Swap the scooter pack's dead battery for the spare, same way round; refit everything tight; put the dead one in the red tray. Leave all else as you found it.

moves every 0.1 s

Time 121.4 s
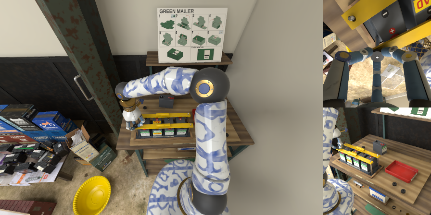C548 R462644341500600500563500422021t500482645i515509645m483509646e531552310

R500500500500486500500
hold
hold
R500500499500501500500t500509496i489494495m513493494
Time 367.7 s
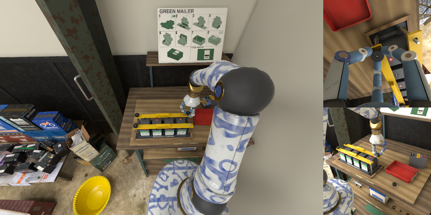C548 R541644366500600500425500434023t500480646i517508646m483510646e540543294

R500499500500559499500t500511495i483494491m514490492
R500499501500560499500t500511495i482494491m515489492
R500499501500560500500m515489491
R500499501500560500500i482495491
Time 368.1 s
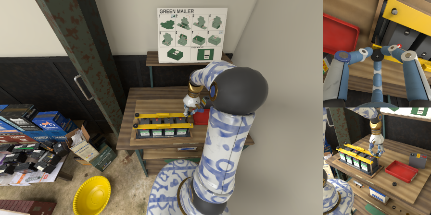C548 R541644366500600500403500525021t500482645i517507646m484510646e538543294

R500499501500560499500
R500499501500560499500m514489492
R501499501500559500500
R501499501500560500500
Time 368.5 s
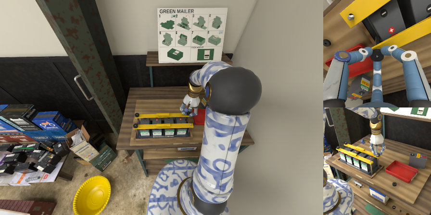C548 R541644366500600500455500589021t500481646i517507646m484510646e535543295

R501499501500560499500
R501499501500560499500i482496491
R501499500500560499500
R501499500500560499500e489501500
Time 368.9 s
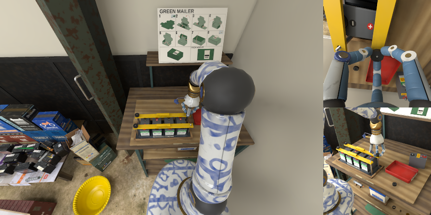C548 R541644366500600500529501596021t500481646i516507646m484510646e533543295

R501499500501560499500i482497491
R501499500501559499500
R502499500500560500500
R501499500500560500500
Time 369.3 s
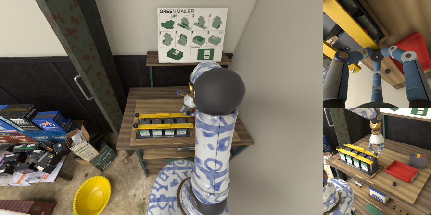C548 R541644366500600500596500530021t500481646i516508645m483509646e529544295

R501499499500560499500
R501499499500560499500
R501499499500560499500
R500499499500560499500
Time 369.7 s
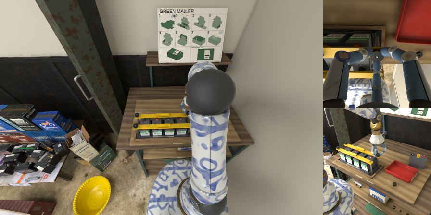C548 R541644366500600500584500446021t500481646i515508645m483509646e525544295

R500499499500560499500
R500499499500560500500e484504502
R500499499500559500500i483497492m516489490
R500499500500556499500
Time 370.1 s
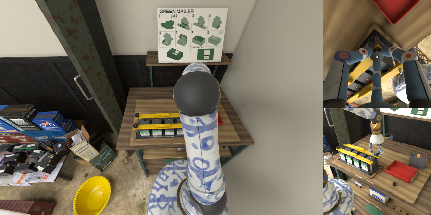C548 R541644366500600500513500401021t500481646i515508645m483509646e518546296

R500499500500536499500
hold
hold
Rt500507497i489499496m511493494
